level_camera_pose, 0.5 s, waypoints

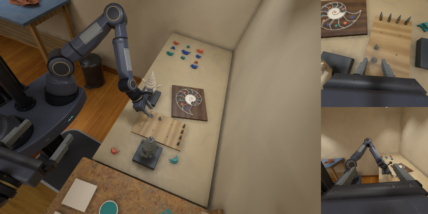R -238 434 215, 27 7 96, 96 2 -27, 110. L 49 804 570, 57 82 -6, -20 6 -98, 41. Base. Camera 875, 11 79 60, 99 -14 0
R440609304527507596596502473110 L512701392557582494480506402041 B500500500

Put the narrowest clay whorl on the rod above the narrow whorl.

L516711393558582494480507402041
